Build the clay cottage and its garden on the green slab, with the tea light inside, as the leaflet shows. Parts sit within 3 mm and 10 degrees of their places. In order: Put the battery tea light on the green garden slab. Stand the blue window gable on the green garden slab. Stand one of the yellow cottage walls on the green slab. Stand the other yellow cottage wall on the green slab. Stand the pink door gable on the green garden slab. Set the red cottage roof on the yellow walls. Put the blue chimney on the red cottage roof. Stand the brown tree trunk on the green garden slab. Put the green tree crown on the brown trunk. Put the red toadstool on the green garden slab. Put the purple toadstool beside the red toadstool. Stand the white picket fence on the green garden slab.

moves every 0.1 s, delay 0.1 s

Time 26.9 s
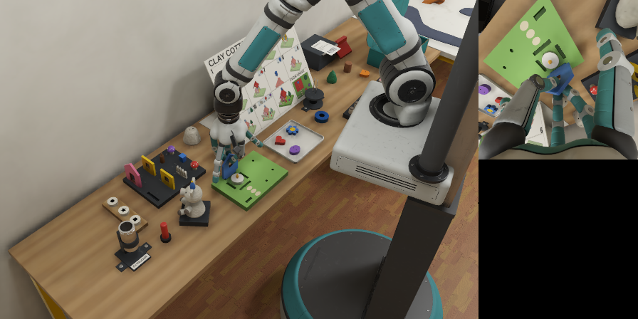C544 R494748505501600500424501565004t500489646i590471645m506508647r494508647l401468641e555603505

R501502500
R501503500
R501503500
R501503501t500512493m494492494
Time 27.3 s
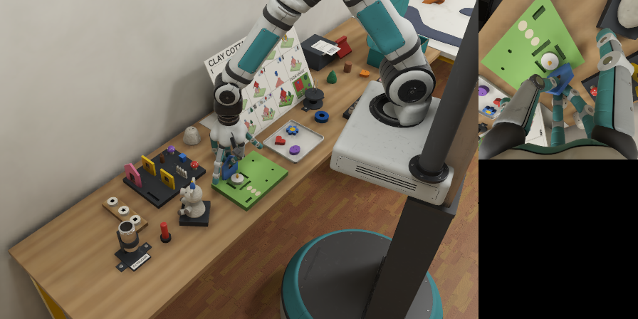C544 R494749505501600500424501565004t500489646i590471645m506508647r494508647l401468641e554604505

R501502501
hold
R502500500
hold
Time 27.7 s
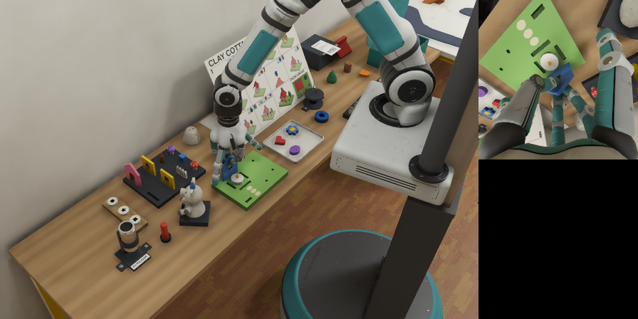C544 R494750505501600500424501565004t500490646i590471645m506508647r494508647l401468641e553605505

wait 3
R501499501t500509495m495494496r505493495
R501498501t500503499m498498499r502497499l499500500
Rt500499500m500501500r500501500
R501499500
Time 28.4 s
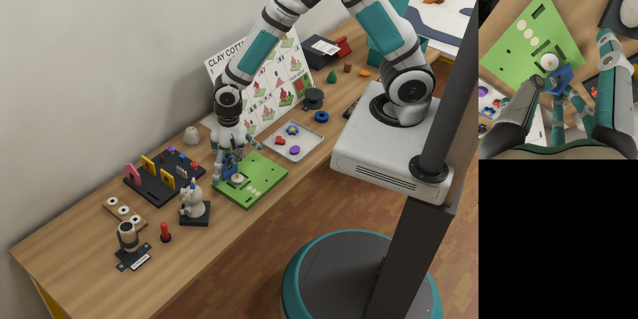C544 R494750505501600500424501565005t500489647i590471645m507508647r494508647l401468641e553605505

Rt500499499m501501499r500501499
Rr499501499l501500501
Rt500497500m502502500r498502500
Rt500493500i508497496m503505500r496505500l496498497
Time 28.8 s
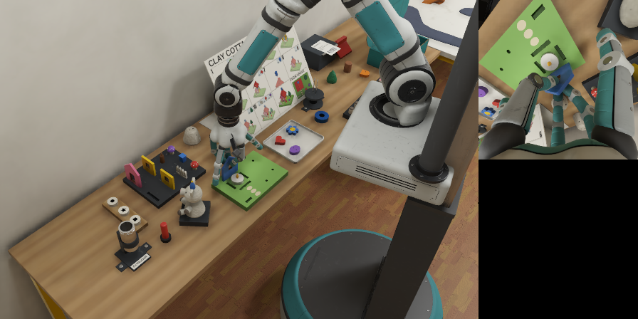C544 R494750505501600500424501565009t500487646i590471645m508510647r493510647l401468640e553605505

Ri513496492m503506500r496506500l493498494
Rt500496500i513496492l491497493
Ri512496492l493498495
R501497500i512496491m501501500r500501500
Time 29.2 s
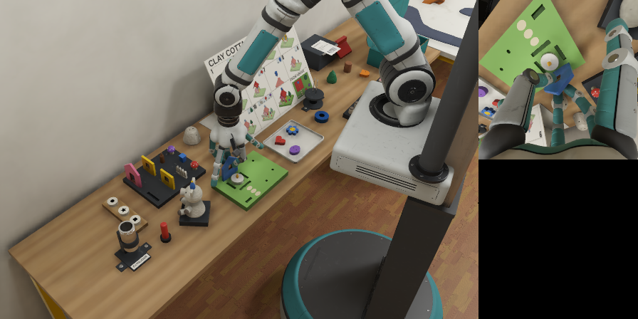C544 R494750505501600500424501565021t500481647i601467638m511515647r489515647l396466637e553605505

R501490501i509497492l496499496
R500481501t500499500m501501500r499501500l494498495
R495471503t500495500i503499497m503504500r497504500
R489464505
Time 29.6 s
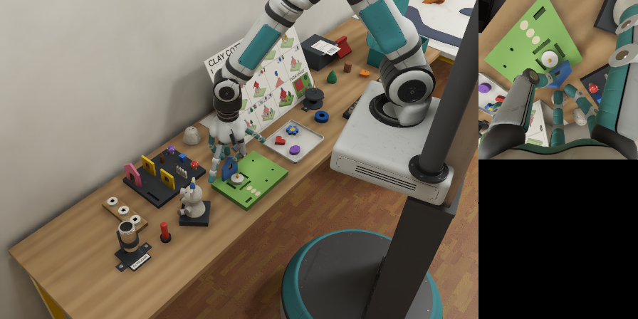C544 R494745505501600500424501565023t500480647i611464630m512516647r488516647l390464632e556603505

R478466507
R468474507501500501500
R460487501l499500499
R457498493501500501500
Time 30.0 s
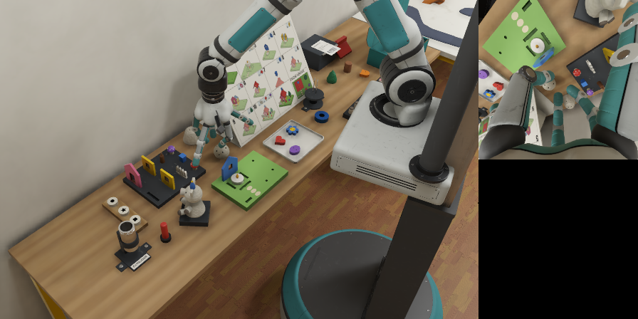C544 R482732508500600500424499565032t500476647i613464629m514519647r486519647l388464630e559601506

R459510486501500502500
R464517481501501502500
R468522477501500502500
R472524477501500502500
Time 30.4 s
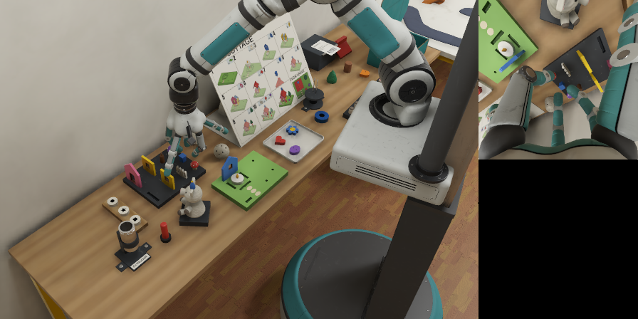C544 R464737500499600502425498566032t500476647i613464629m514519647r486520647l387464629e547610503

R477522480501500502500
R482518484501500502500
R490514491
R498511497
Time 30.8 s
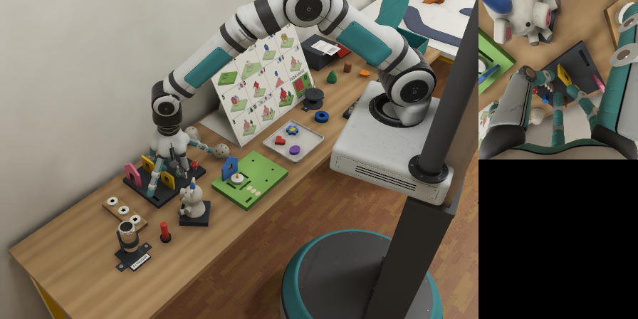C544 R454747492497600504425495565032t500476647i613464629m514519647r486520647l387464629e537621498

R501506500
hold
hold
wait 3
R501504501
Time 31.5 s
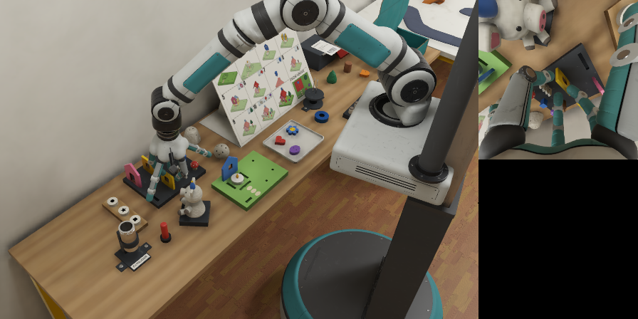C544 R453749492496600504425495565032t500476647i613464629m514519647r486520647l387464629e535623498

R501510501t500502500m499498500r501498500
R501511501t500505500m497495500r503495500
R501510501t500505500
R502505500t500505500m496495500r504495500
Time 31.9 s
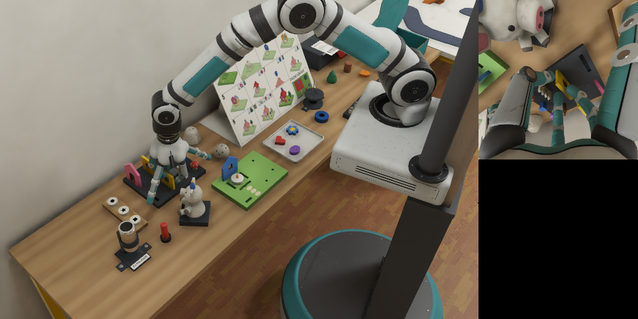C544 R453753492496600504425495565029t500478647i613464629m513518647r487518647l387464629e534625498

R502501500t500505500m496495500r504495500
Rt500501499m498498499r502498499
Rt500504498i498500502m497497497r503497497l502500502
Rt500506496i494502505m495495495r505495495l506502505
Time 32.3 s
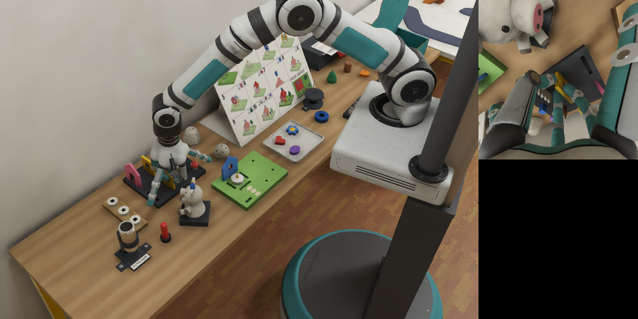C544 R453755492496600504425495565017t500483647i613464629m510513648r490513647l387464629e533626498

Rt500509495m494493495r506493495
Ri494502505l506502505
R501497500t500506497i494502505l506502505
R501490500i494502505l506502505
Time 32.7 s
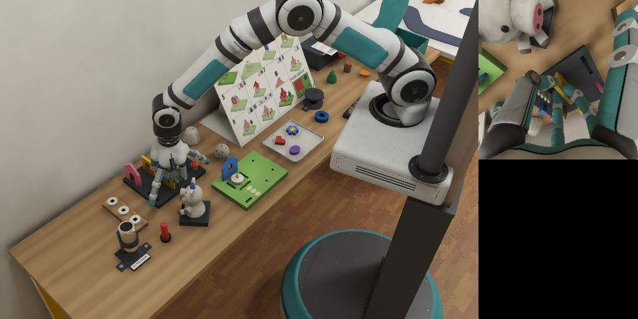C544 R453755492496600504425495565011t500487644i607465634m510511645r490511645l393465634e533626498

R502480501i494502504l506502504
R507469502i494502504m494495497r506496497l506502504
R514460503i493502504l507502504
R523457505i493502504l507502504
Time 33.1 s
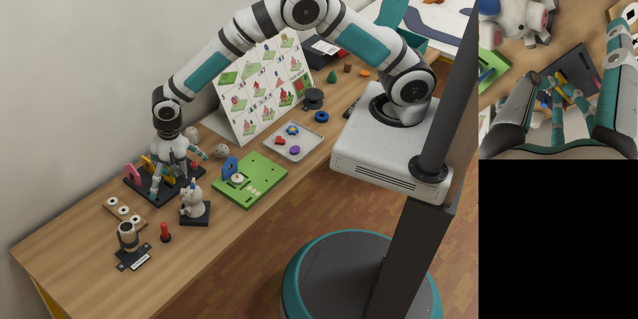C544 R454747492496600504425495565011t500488644i600468639m510510645r490510645l400468639e537621498

R531459507i494502504m493496496r507495496l507502504
R538463508i495502503l506502503
R542467509i496501502
R546476509i499500500r507496496l503501501
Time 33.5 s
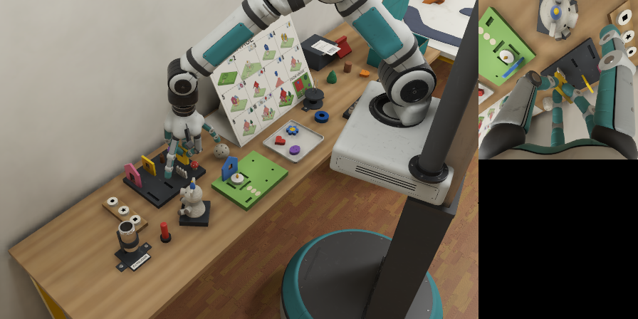C544 R467729495496600504424494565010t500488644i593470644m509510645r490510645l408470644e552606500

R550487508i499500500
R552499507i499501500
R551509506i498501501
R548518505
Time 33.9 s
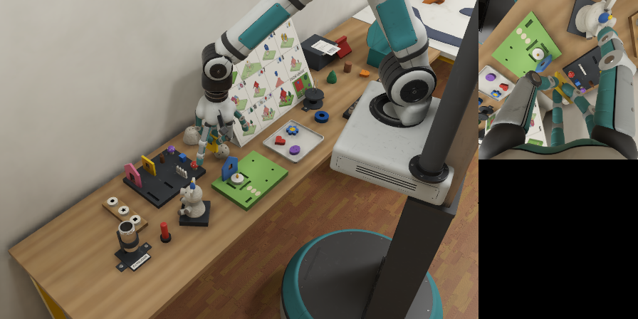C544 R488723499496600504425494565010t500488644i590471645m509510645r491510645l411471645e569595502

R543524504
R533530503t500504498m492496496
R522534503
R513535502r508496496
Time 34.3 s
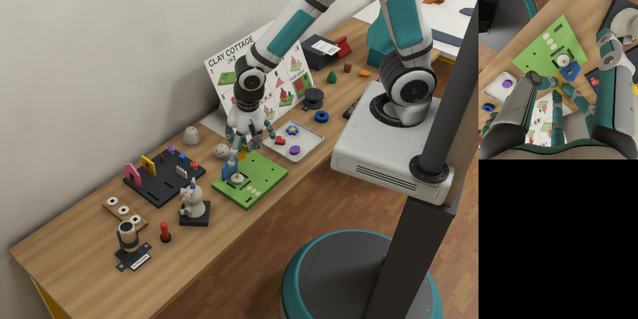C544 R506734501496600504424494565010t500488644i589471645m509510645r490510645l411471645e574593503

R507532501
R503523501
R502515500
R501507500
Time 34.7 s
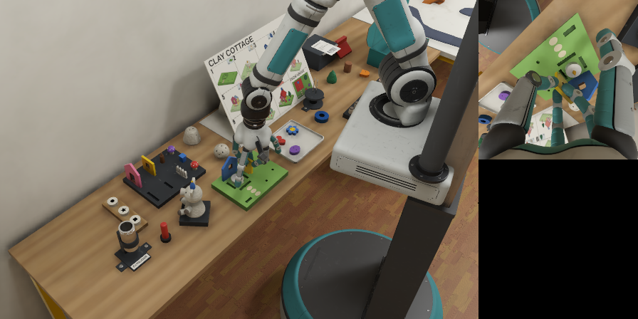C544 R510748501496600504424495565010t500487644i589471645m509510645r491510645l411471645e564598502

hold
hold
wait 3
Rm491497496
hold
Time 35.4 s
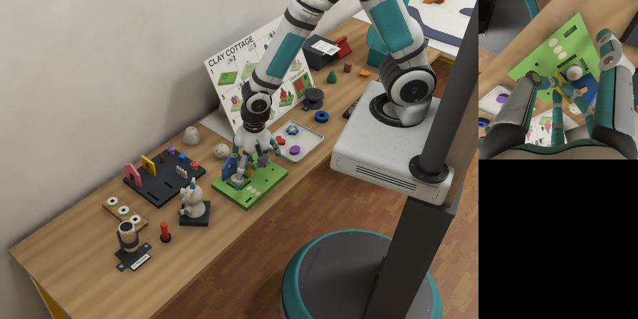C544 R510750501496600504424495565010t500487644i589471645m509510645r491510645l411471645e562599502

Rr509497496
hold
Rm491496495
R499501502500499500500
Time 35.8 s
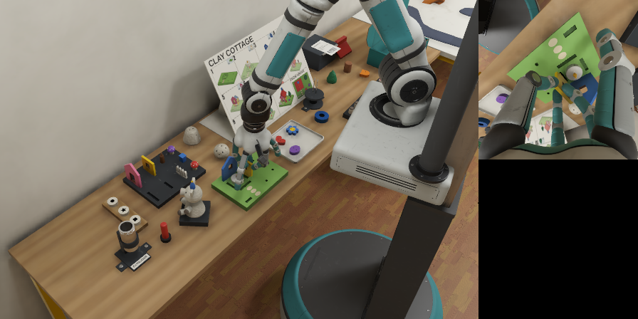C544 R510750501496600504424495565010t500488644i589471645m509510645r491511645l411471645e562599502

R497502503
R498502503
hold
R502501501
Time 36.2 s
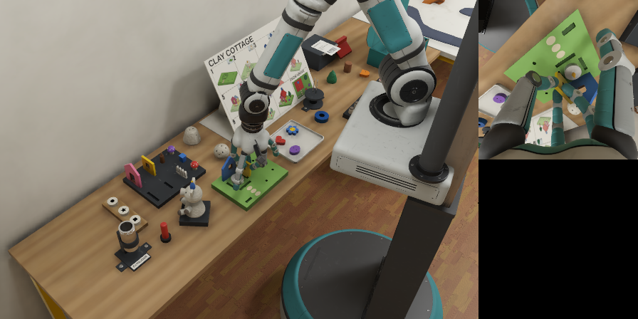C544 R508751502496600504424495565010t500488644i589471645m509510645r491511645l411471645e561600503

R502502500r509496495
R501503500
R501503500t500503498
R501503501
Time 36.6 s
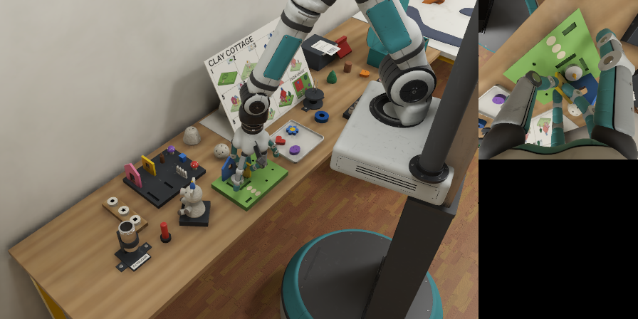C544 R509752502496600504424495565010t500488644i589471645m509510645r491510645l411471645e560600502

R501503501
R501503500m491497495
R502502500
hold
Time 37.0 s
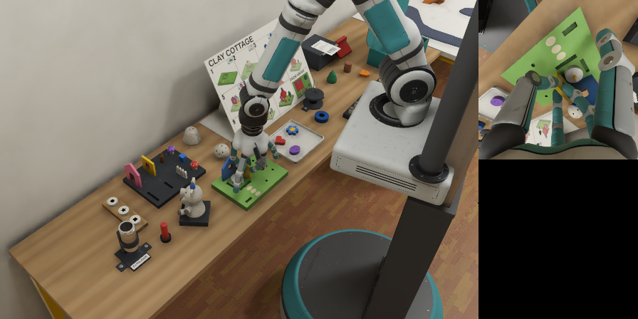C544 R509754502496600504424495565010t500487644i589471645m509510645r491510645l411471645e558601502

R501500501t500503499r510497496
hold
hold
R502499500t500502499m494497497r506497497
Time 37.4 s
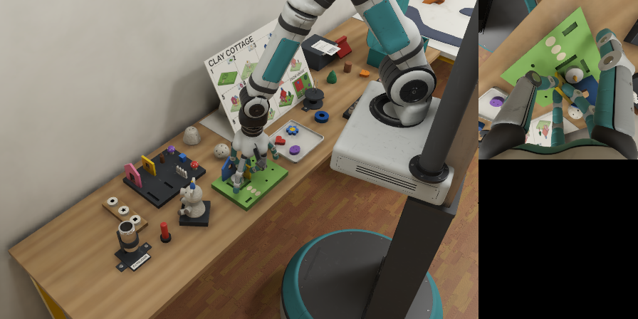C544 R508754502496600504424495565010t500488644i589471645m509510645r491510645l411471645e558601502

Rt500501500m497499499r502499499
R502499500t500499500m500500499r500500499
R502499499m500501500r500501500
R503499499t500499500m500501500r500501500
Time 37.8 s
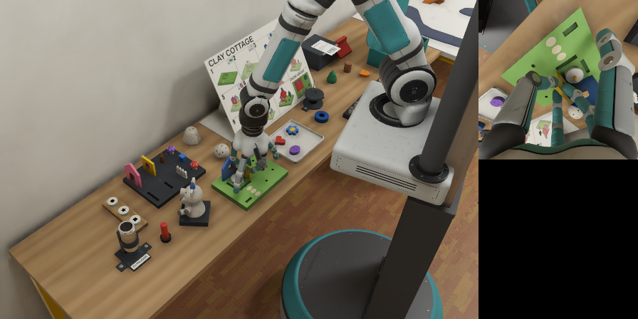C544 R509754502496600504424495565012t500487644i589471645m510511645r490511645l411471645e558601502

R503499499t500498500m500501500r500501500
Rt500496500m501503500r499503500
R502500499m502504500r498504500
hold
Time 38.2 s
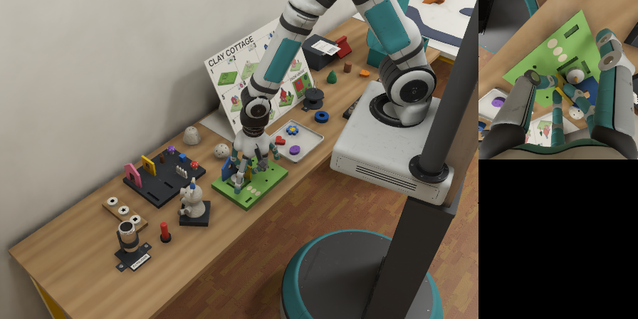C544 R509754501496600504424495565016t500485644i589471645m511512645r489512645l411471645e558601502

Ri502499499r499502500l498500499
Rt500497501i512496493m501502500r499502500l489496494
Rt500496502i518494489m501502501r500502501l484495491
R501497501t500495502i518494488m501503501r499503501
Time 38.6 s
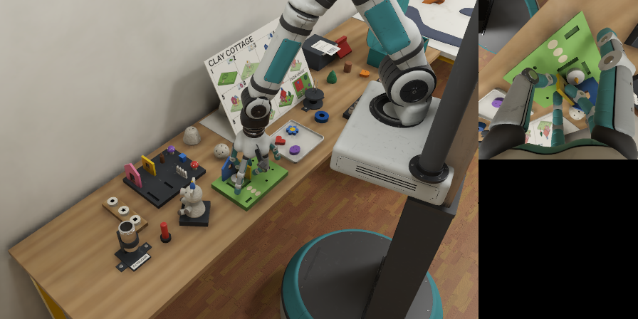C544 R510754501496600504424495565022t500482644i592470644m513516645r487516645l408470644e558601502

R500489501t500495501i512496491m501503501r498503501l488496491
R498480501i507498494m501503501l491497493
R491470504i504499496r499502500l493498494
R482464509i503499497
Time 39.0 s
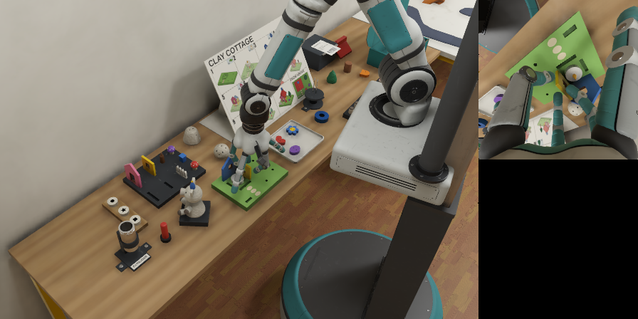C544 R509750501496600504424495565030t500476646i610464632m514519646r486519646l392465633e562599502

R472467513r500501500l498499498
R464473515
R459478516
R457483516
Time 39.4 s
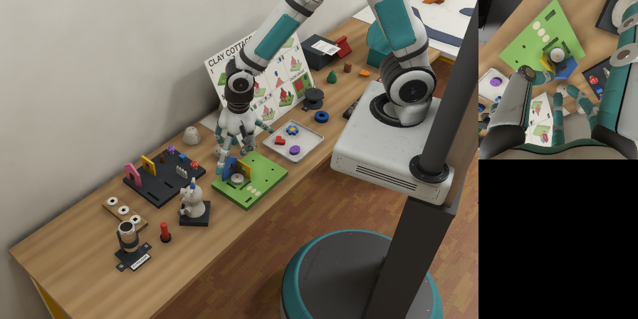C544 R497736506496600504424495565032t500476646i612464629m514519647r486520646l388464630e566597505

R455490513
R454496509
R453503504
R454509499500501501500
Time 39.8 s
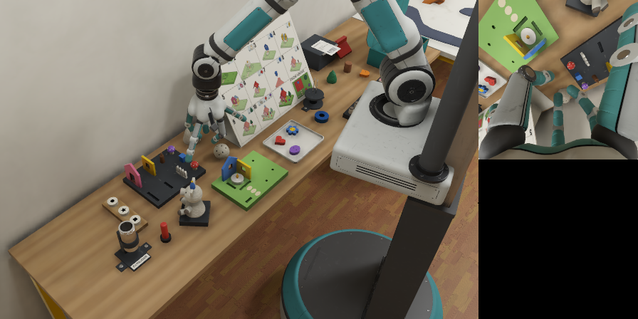C544 R476731511497600503424495565032t500476646i612464629m514520647r486520646l387463629e556603507

R455515496
R456517494
R458519493
R461519493
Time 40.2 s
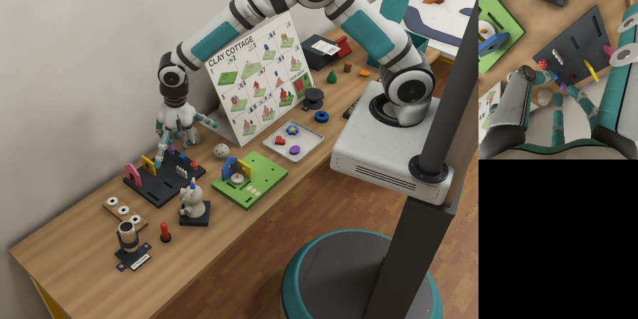C544 R455738509497600504425495565032t500476646i612464629m514520647r486520646l387463629e541616506

R466517493
R472515494
R484513497
R495511499
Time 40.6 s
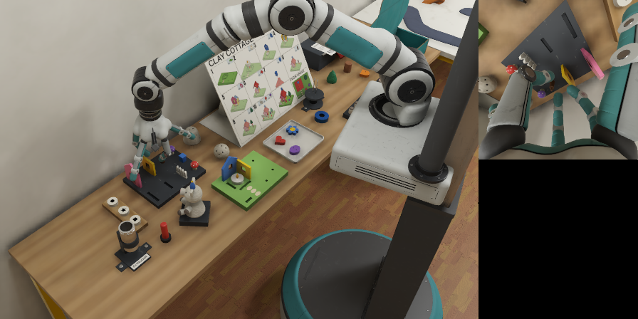C544 R439746506497600504425495565032t500476646i612464629m514520647r486520646l387463629e529631505

R500505500
R501501500
hold
hold
hold
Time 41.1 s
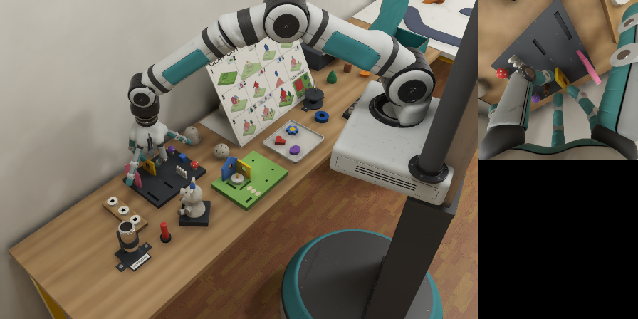C544 R437749505496600504425495565032t500476646i612464629m514520647r486520646l387463629e528634504

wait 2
R501504501
R501510501t500501500m499498500r501499500
R502512501t500504500m497496500r503496500
R502510501t500507501r505493500
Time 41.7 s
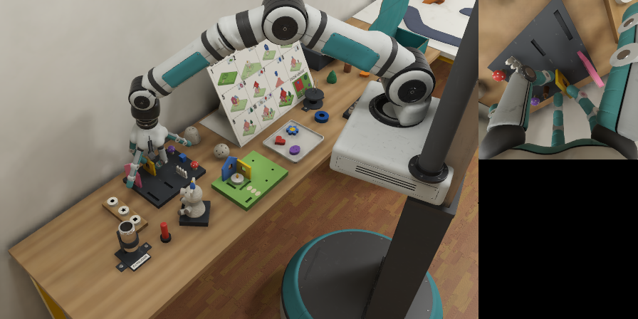C544 R437752506496600504425495565031t500476646i612464629m514519647r486519646l387463629e527635504

R502505500t500505501m497495500r503496500
R501500500500499501500t500504500m497495500r503496500
Rm499499499r501499499
Rt500504497i498500502m497497497r503497498l502501502
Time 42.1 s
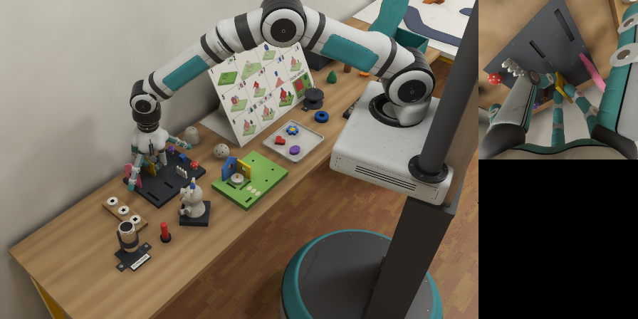C544 R437755506496600504424494565019t500482647i612464629m511514647r489514647l387463629e526637504

Rt500508496i494502505m496495496r504495496l505502505
Rt500509495m494493496r505493496l506502505
Ri494502505r505494496l506502505
Ri494502505m495495496l506502505
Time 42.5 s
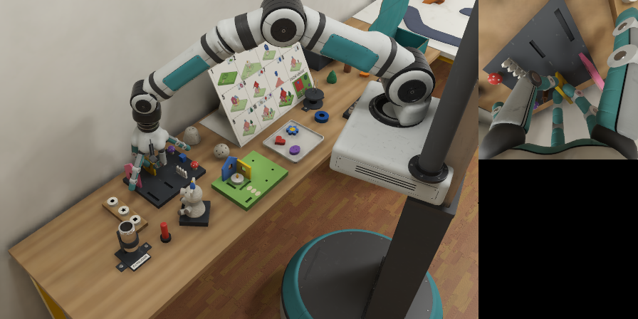C544 R437755506496600504424494565012t500488644i607465634m510512645r490511645l392465634e526637504

R502492500i494502505r506496497l506502505
R505485500i494502504l506502505
R513480498i494502504m495496497
R522477495i494502504
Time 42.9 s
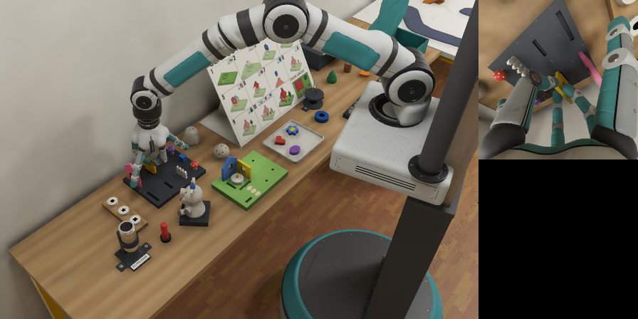C544 R439751505496600504424494565011t500488644i601467639m510511645r491511645l399467639e527634504

R530471493i493502504
R536467493m494496497
R538467493
R539468492i496501502r506496497
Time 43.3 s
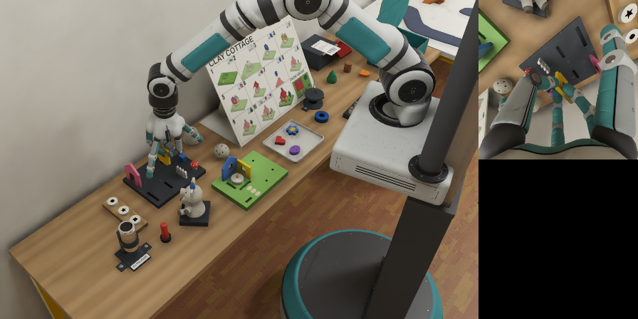C544 R452738502495600504424494565011t500488644i594469643m510511645r491511645l400468640e538619503

R540470491i496501502
R541472490m493496497
R543477489
R545484488
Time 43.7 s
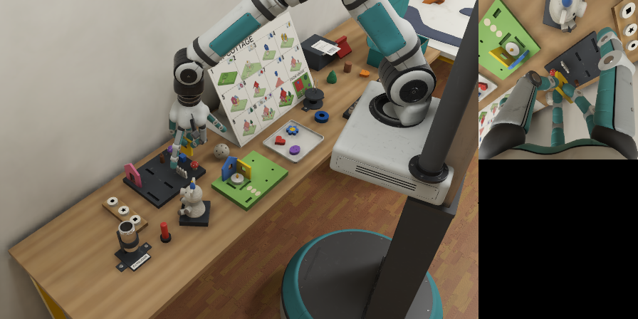C544 R470726498495600504424494565011t500488644i590470645m510511645r491511645l400468640e553604502

R546496487r507496496
R546509488500500498500
R541521489m493497496
R535528490t500504498
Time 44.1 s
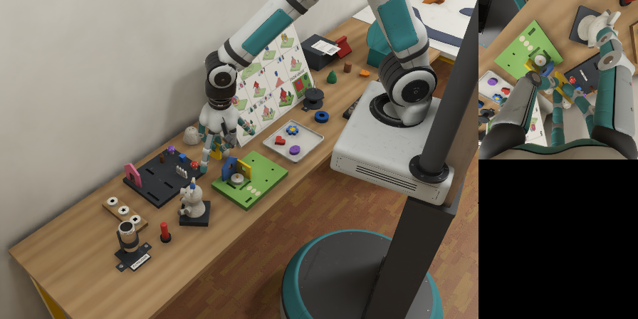C544 R490727493496600504424494565011t500488644i590471645m510511645r491511645l400468640e567596501

R527532493
R518535496
R510533498r507497496
R505528499
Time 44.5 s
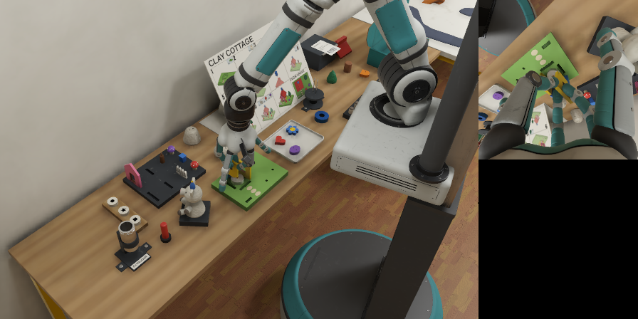C544 R500742490497600504424495565011t500488644i590471645m510511645r491511645l400468640e565598498

R502520500
R502513501
R502506501
R501501500m492497496
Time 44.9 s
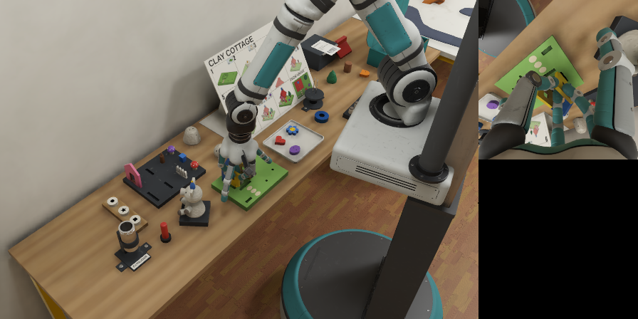C544 R501750490497600504424495565011t500488644i590471645m510511645r491511645l400468640e558602497

hold
hold
Rr508497496
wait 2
R499500503
R497501504500499500500
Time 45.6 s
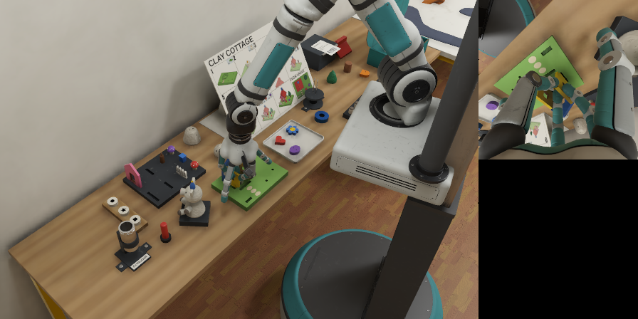C544 R501750490497600504424495565011t500488644i590471645m509511645r491511645l400468640e557602497

R498502503
hold
R501501500
R501502500
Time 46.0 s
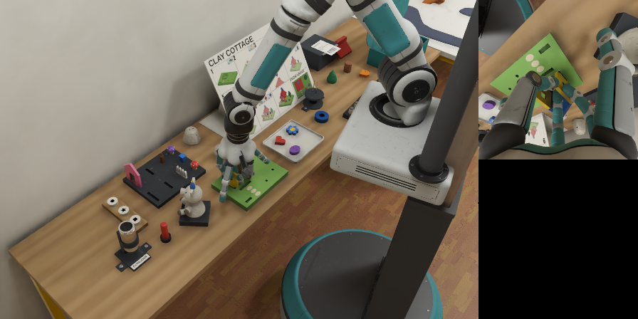C544 R499751491497600504423495564011t500488644i590471645m509511645r491511645l400468640e556603498

R501502501
R502502501
R502503500
R501504500
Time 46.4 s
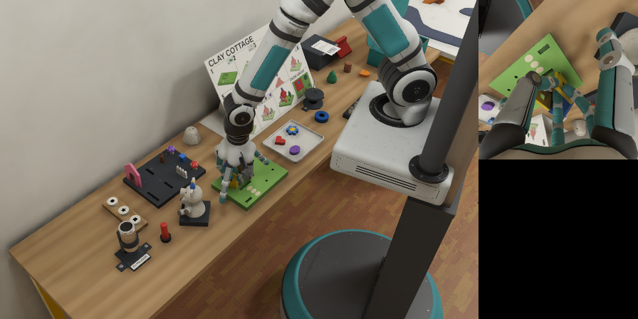C544 R499753491497600504423495564011t500488644i590471645m509511645r491511645l400468640e555604497

R501503500
R501502501r509497496
hold
Rm492497496
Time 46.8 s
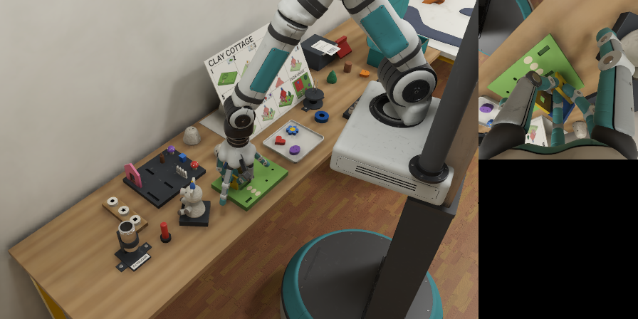C544 R499754491497600504423495564010t500488644i590471645m509511645r491511645l400468640e554605497

R501500500
Rt500503499
hold
Rm491497496
Rm494497497r506497498
Rt500501499m498499499r502499499
R502499500t500499500m500501500r500501500
Rm500501500
R502499500t500499500m500501500r500501500
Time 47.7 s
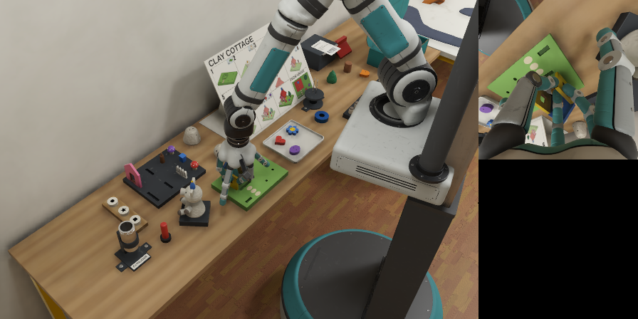C544 R499754491497600504423495564013t500488644i590471645m510512645r490512645l400468640e554604497

R503499499t500498500m500501500
Rt500497500m501503500r499503500
R503499499t500496500m502503499r498504499
Rm502503499
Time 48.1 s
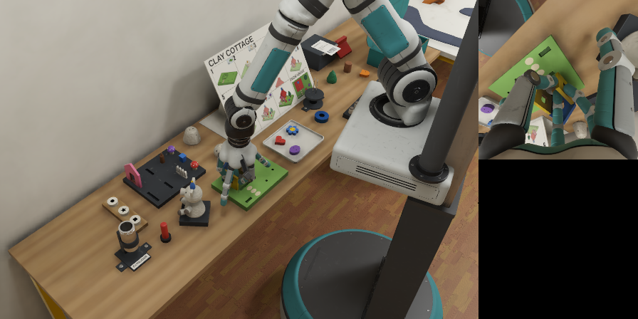C544 R500754491497600504423495564017t500485644i590471645m511514645r489513645l400468640e554604497

Rm501501500r499501500
Rt500497501i511497494m501502501r499502501l494498495
Rt500496502i513496492r499502502l491497493
Rt500496502i513496492m500502501l493498495
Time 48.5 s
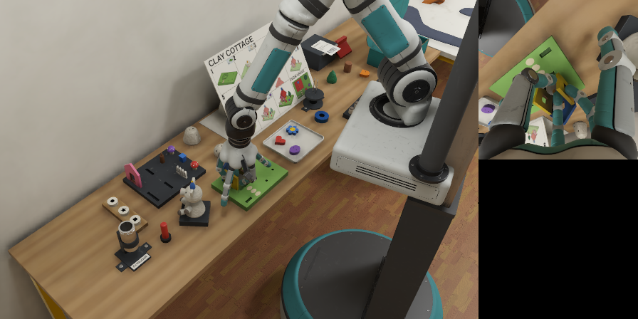C544 R500754490497600504423495564023t500482644i594469643m513516645r488516645l399467639e554604497

R501498500t500495501i512496491m502503501r498503501
R501490500t500495501i511497491m502504501r498504500l496499496
R499479500i509497493l495498495
R493467499l494498495
